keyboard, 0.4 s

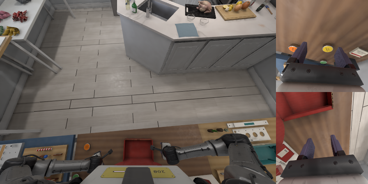R 193 815 -143, -3 100 4, 4 -4 100, 49. L -299 864 -227, -18 98 -9, 41 -1 -91, 81. Base. Head 0 69. Camera 955, 0 93 36, 100 0 0

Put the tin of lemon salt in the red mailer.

R> d14 r11 s3 i14 q38 j9 L> a39 f20 s53 i1 e21 l1
